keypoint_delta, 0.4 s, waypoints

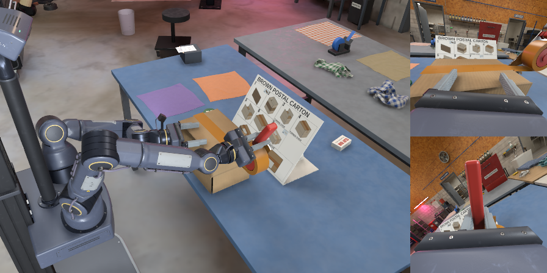R 196 751 966, 86 0 51, 44 49 -75, 22. L -14 879 1161, 96 4 27, 27 0 -96, 100. Base. Camera 1083, 0 61 79, 100 -1 0

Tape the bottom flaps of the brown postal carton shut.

R496490507510510483491488516 L502506500500508496498509505 B500500500
